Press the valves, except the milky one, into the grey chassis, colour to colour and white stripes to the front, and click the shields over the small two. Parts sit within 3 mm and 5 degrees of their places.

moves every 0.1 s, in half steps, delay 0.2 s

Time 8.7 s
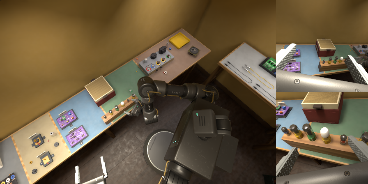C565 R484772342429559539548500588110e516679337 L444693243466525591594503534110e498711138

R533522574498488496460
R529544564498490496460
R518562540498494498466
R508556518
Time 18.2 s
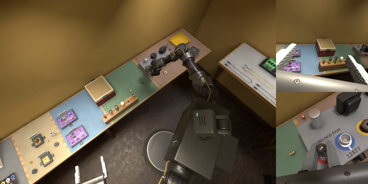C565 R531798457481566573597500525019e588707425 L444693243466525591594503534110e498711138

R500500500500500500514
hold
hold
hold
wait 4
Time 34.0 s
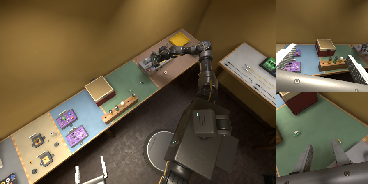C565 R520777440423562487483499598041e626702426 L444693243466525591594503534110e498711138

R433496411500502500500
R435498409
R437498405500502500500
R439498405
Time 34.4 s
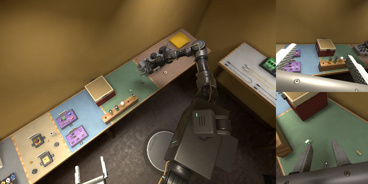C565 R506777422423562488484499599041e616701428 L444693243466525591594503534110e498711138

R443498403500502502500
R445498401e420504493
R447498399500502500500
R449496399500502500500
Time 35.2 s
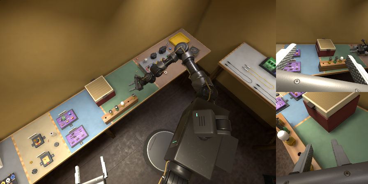C565 R484776382422562490487499599041e586705425 L444693243466525591594503534110e498711138

R457496395500502500500
R459498394500502500500
R463496406
R469498422500502500500e425502451
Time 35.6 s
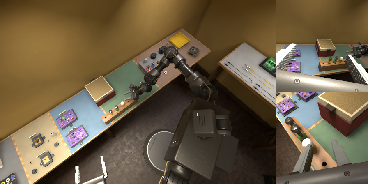C565 R475776360422562491488499599041e566706418 L444693243466525591594503534110e498711138

R477498442e441496457
R486498462
R494500482
R498500494
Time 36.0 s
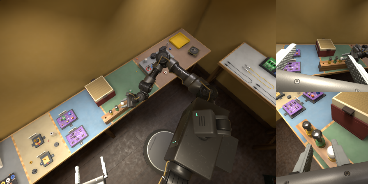C565 R469775346422562492489499599041e551707408 L444693243466525591594503534110e498711138

hold
hold
hold
R492510500
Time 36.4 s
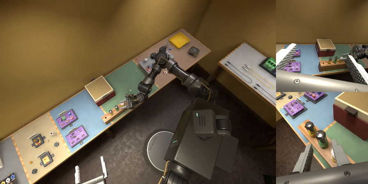C565 R468775344422562492489499599041e548707406 L444693243466525591594503534110e498711138

R480522498500500498500
R472532496
R466534494498500498500
R468532494
R470524496500500498500
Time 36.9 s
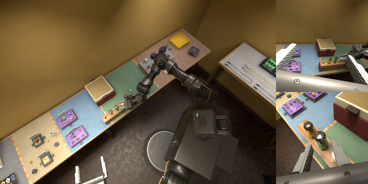C565 R465779344422562492489499599041e547709404 L444693243466525591594503534110e498711138

R476518496
R478512498
R484510498
R488506500
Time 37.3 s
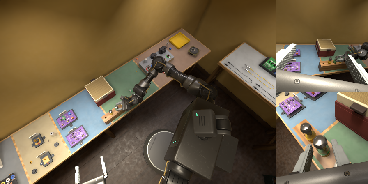C565 R459785343423563492489500599041e543713400 L444693243466525591594503534110e498711138

hold
hold
hold
R502500500500500500460
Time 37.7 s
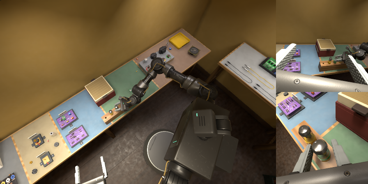C565 R456786343423563492489500599041e542714399 L444693243466525591594503534110e498711138

hold
hold
R500500500
hold
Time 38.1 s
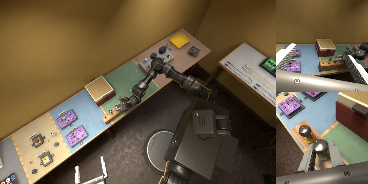C565 R456786343423563492489500599027e542714399 L444693243466525591594503534110e498711138

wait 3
R500480500
R502458502
R506428508e504446516
R514410518500502500500e510430520
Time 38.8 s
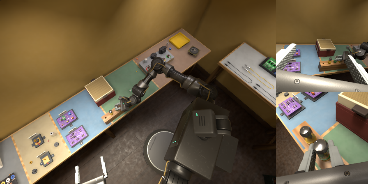C565 R456784343423563492489500599027e542713399 L444693243466525591594503534110e498711138

R530404536500504500500e526424536
R547416555500504500500e549430547
R561436573500506500500
R569458583500508500500
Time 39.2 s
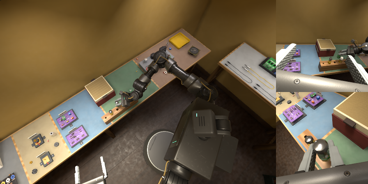C565 R460767347423563493491499600027e545701403 L444693242467524591594502534110e498711138

R573476591500508500500
R575490593500508500500
R577500591500508500500
R577504589500508500500e613506547
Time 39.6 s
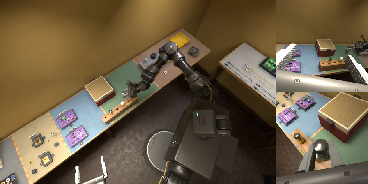C565 R474759365422563497496499600027e561693415 L444693243467525591594503534110e498711138

R577506591500508498500e616508539
R575506591500508500500e620508531
R575508591500506500500
R575508591500506500500
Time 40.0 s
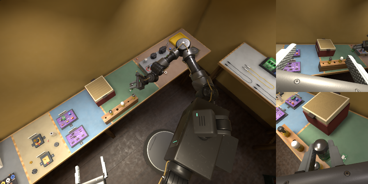C565 R490759383423563501501500600027e584695425 L444693243467525591594503534110e498711138

R577508593500508500500
R575508591500508500500
R577508591500508500500
R575508589500508500500
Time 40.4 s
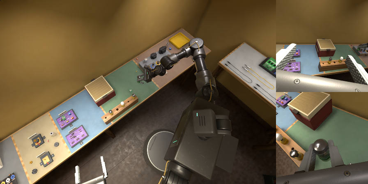C565 R505761401423563505506500600027e609697428 L444693243467525591594503534110e498711138

R575508591500508500500
R575506591500508500500
R575506591500508500500
R575508591500508500500
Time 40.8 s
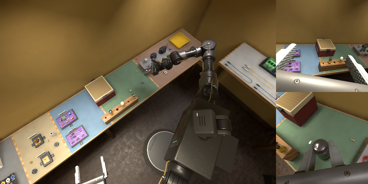C565 R521763420423563509512500599027e631699425 L444693243467525591594503534110e498711138

R575508591500508500500
R575508591500510500500
R577508591500510500500
R577508591500508500500e540504480
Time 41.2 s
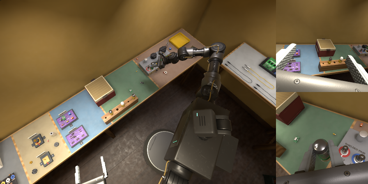C565 R536764438424563513517500599027e646700420 L444693243467525591594503534110e498711138

R575506591502508500500e532506482
R575506589502508500500e524506486 L500500500
R575508589500508498500e518502488
R575510591500508498500e508502496
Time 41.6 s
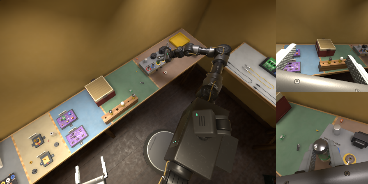C565 R551766457425563518523500597027e655700416 L444693243467525591594503534110e498711138

R575512591500508500500
R575516589500508500500
R573524587500508500500
R571534585502508500500
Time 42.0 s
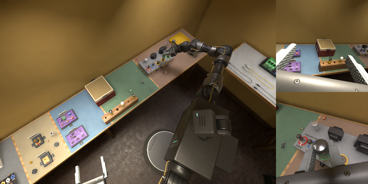C565 R567768475426563522528500596027e657700414 L444693243466525591594503534110e498711138

R563544575502508500500
R553552563500508500500
R535554544
R520554526
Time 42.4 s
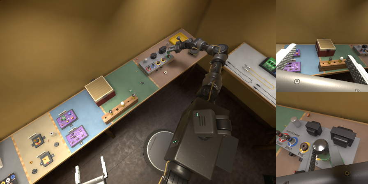C565 R581775492427563525533500595027e652701417 L445693243466525591594503534110e498711138

R508544510
R504532502
hold
R500504498
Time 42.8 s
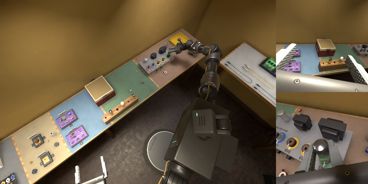C565 R584785497427563526534500594027e643705421 L444693243466525591594503534110e498711138

hold
hold
hold
R500502500
R500504500
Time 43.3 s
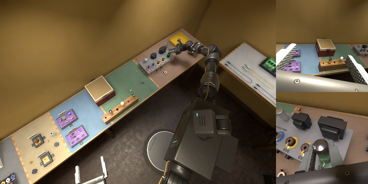C565 R585786496427563526534500594027e642706422 L444693243466525591594503534110e498711138

R500506498
R500508498
R500510500
R500512500
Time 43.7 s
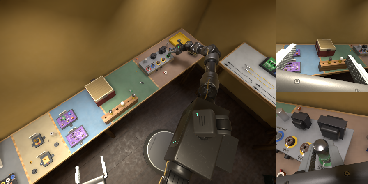C565 R584787496427563526534500594027e641707422 L444693243466525591594503534110e498711138

R500512500
R500512500
R500512500
R500512500
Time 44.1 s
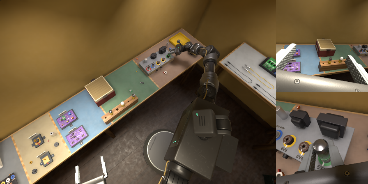C565 R584790496427563526534500594027e639709422 L444693243466525591594503534110e498711138

R500512500
R500518500500500498500
R500522500
R500528500
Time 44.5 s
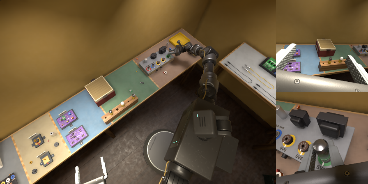C565 R585791496427562527534499594027e638711422 L444693242466524591594503534110e498711138

R500532500
R500536502
R500540500
R500508508500500500500
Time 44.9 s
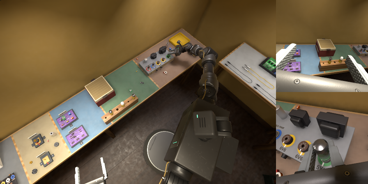C565 R584791496426562527534499594027e637712422 L444693241466524591594502534110e498711138

hold
hold
hold
hold
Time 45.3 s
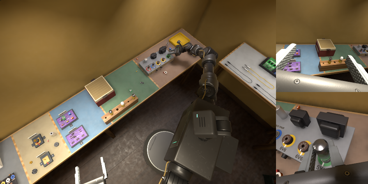C565 R584791496426562527534500594027e637712422 L444693242466524591594503534110e498712138

hold
R500504504500500500500
hold
hold
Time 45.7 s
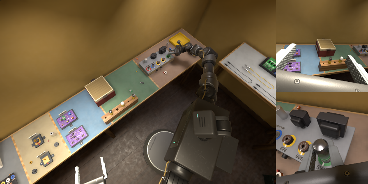C565 R584791496426562527534500594027e637713422 L444693242466524591594502534110e498711138

hold
R500504504500500500514
hold
hold
hold
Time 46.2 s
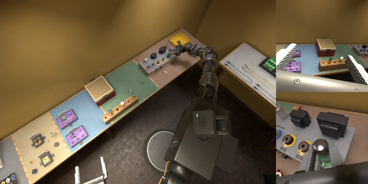C565 R585791496426562527534500594030e638712422 L444693242466524591594503534110e498711138

hold
hold
hold
hold
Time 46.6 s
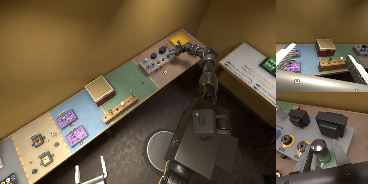C565 R584792497426562526534500594041e637713422 L444693243466525591594503534110e498711138

R502484504500502498500
R500464504
R492438490
R480424470500498500500
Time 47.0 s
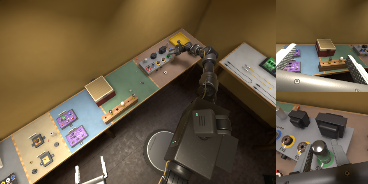C565 R585790497427562527535500594041e638711422 L444693243466525591594503534110e498711138

R461428444
R447442427500496500500e562474471 Le500500498
R437464415500496498500
R433480413500496498500
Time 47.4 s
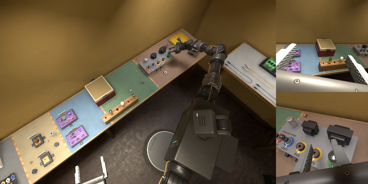C565 R579776490426562527534500594041e650702418 L445693243466524591594503534110e498711138

R429488411500496500500
R431494411498496500500
R433500409498496500500
R431500407
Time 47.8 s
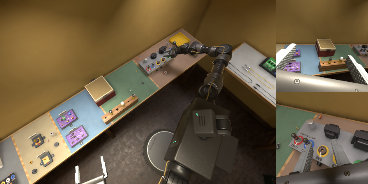C565 R566772472426562526532499595041e657699415 L444693243466525591594503534110e498711138

R431502407500496502500
R429502409
R431502411500496500500
R431502411
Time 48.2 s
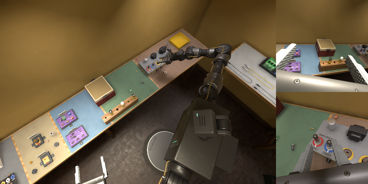C565 R552772454425562524530499595041e656699415 L444693243466525591594503534110e498711138

R433504409498496500500
R431504409498496500500
R431502411500496500500
R431502409500496500500
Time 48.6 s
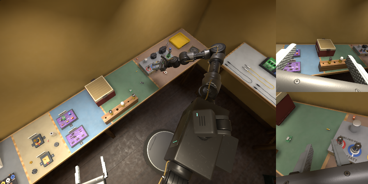C565 R538772435425562522528500596041e648701419 L444693243466525591594503534110e498711138

R433502409e420514525
R431502409500496500500
R431500411
R431502409500496500500
